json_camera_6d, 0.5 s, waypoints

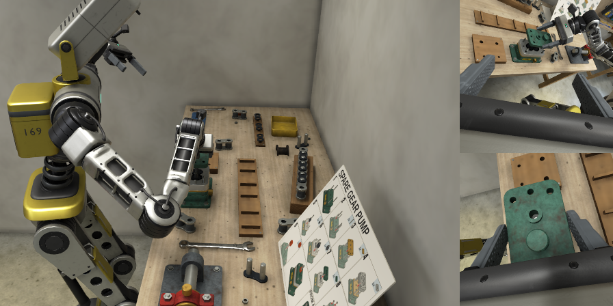R -109 1 1436, -2 32 95, 100 3 1, 81. L -338 -291 1554, 68 69 -25, -39 5 -92, 110. Base. Camera 826, 2 -88 -47
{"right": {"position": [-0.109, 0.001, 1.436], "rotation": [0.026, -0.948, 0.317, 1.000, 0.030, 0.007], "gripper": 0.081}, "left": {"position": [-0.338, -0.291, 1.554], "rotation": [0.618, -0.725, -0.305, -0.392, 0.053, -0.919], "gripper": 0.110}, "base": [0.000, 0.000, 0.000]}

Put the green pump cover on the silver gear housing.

{"right": {"position": [-0.109, 0.010, 1.439], "rotation": [0.025, -0.949, 0.313, 1.000, 0.028, 0.006], "gripper": 0.071}, "left": {"position": [-0.338, -0.291, 1.554], "rotation": [0.617, -0.725, -0.305, -0.392, 0.053, -0.919], "gripper": 0.110}, "base": [0.000, 0.000, 0.000]}
